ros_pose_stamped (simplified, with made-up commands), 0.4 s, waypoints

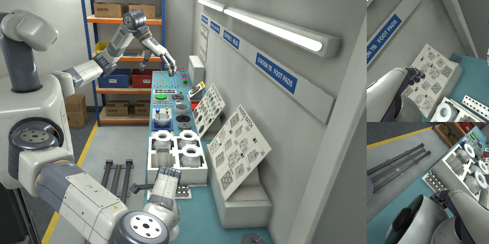R 404 -163 205, 3 -14 -99, 11 98 -13, 96, tips 15 -24 117, 21 114 119, 4 114 121, -12 113 118, -28 107 101. L 490 191 607, 0 0 -100, -71 71 0, 96, tips 15 22 117, 21 -116 118, 4 -116 119, -12 -117 116, -28 -112 96. Base. Camera 204 -817 929, 34 82 -47, 93 -36 4
right_pose: {position: {x: 0.4036, y: -0.1630, z: 0.2051}, orientation: {x: 0.055, y: 0.996, z: -0.067, w: 0.018}}
right_gripper: {position: 0.0960}
right_thumb: {thumb_x: 0.0147, thumb_y: -0.0238, thumb_z: 0.1172}
right_index: {index_x: 0.0214, index_y: 0.1143, index_z: 0.1194}
right_middle: {middle_x: 0.0043, middle_y: 0.1139, middle_z: 0.1207}
right_ring: {ring_x: -0.0123, ring_y: 0.1130, ring_z: 0.1179}
right_little: {little_x: -0.0284, little_y: 0.1070, little_z: 0.1006}
left_pose: {position: {x: 0.4901, y: 0.1906, z: 0.6073}, orientation: {x: 0.384, y: -0.923, z: 0.001, w: 0.001}}
left_gripper: {position: 0.0960}
left_thumb: {thumb_x: 0.0152, thumb_y: 0.0224, thumb_z: 0.1172}
left_index: {index_x: 0.0212, index_y: -0.1162, index_z: 0.1181}
left_middle: {middle_x: 0.0038, middle_y: -0.1164, middle_z: 0.1192}
left_ring: {ring_x: -0.0123, ring_y: -0.1168, ring_z: 0.1159}
left_little: {little_x: -0.0283, little_y: -0.1125, little_z: 0.0964}
base: {forward: 0.0000, left: 0.0000, turn_left: 0.000}

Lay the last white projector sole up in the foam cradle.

right_pose: {position: {x: 0.4376, y: -0.1497, z: 0.1748}, orientation: {x: -0.007, y: 0.977, z: -0.120, w: 0.177}}
right_thumb: {thumb_x: 0.0144, thumb_y: 0.0001, thumb_z: 0.1242}
right_index: {index_x: 0.0199, index_y: 0.0982, index_z: 0.1244}
right_middle: {middle_x: 0.0039, middle_y: 0.1056, middle_z: 0.1220}
right_ring: {ring_x: -0.0123, ring_y: 0.1069, ring_z: 0.1199}
right_little: {little_x: -0.0285, little_y: 0.1067, little_z: 0.1000}
left_pose: {position: {x: 0.4903, y: 0.1758, z: 0.6090}, orientation: {x: 0.383, y: -0.924, z: 0.005, w: 0.000}}
left_thumb: {thumb_x: 0.0151, thumb_y: 0.0231, thumb_z: 0.1168}
left_index: {index_x: 0.0212, index_y: -0.1169, index_z: 0.1178}
left_middle: {middle_x: 0.0039, middle_y: -0.1170, middle_z: 0.1189}
left_ring: {ring_x: -0.0127, ring_y: -0.1166, ring_z: 0.1163}
left_little: {little_x: -0.0285, little_y: -0.1139, little_z: 0.0951}
base: {forward: 0.0000, left: 0.0001, turn_left: 0.000}
